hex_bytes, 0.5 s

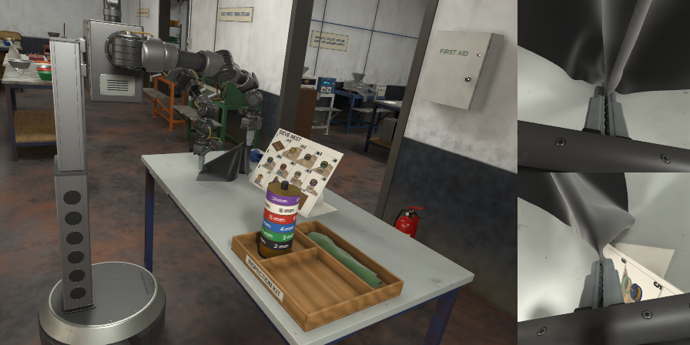R 10 461 1694, 0 100 0, 55 0 83, 2. L -217 628 1746, 1 100 0, -28 0 -96, 2. Base. Camera 654, 4 34 94, 99 -12 0

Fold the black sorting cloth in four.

800800800800800800FCF6CA79C5D38197F78B6FFF800800800
